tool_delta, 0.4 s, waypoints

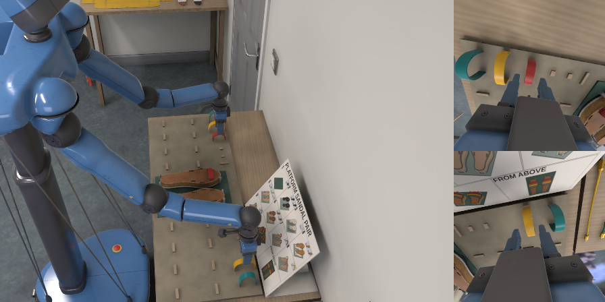R 120 1429 912, 0 100 0, 15 0 -99, 40. L 19 1441 1600, 0 100 0, 14 0 -99, 40. Base. Camera 1526, 3 70 71, 100 -4 0

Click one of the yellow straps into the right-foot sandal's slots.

R500500500 L500501532500500499500 B500500500
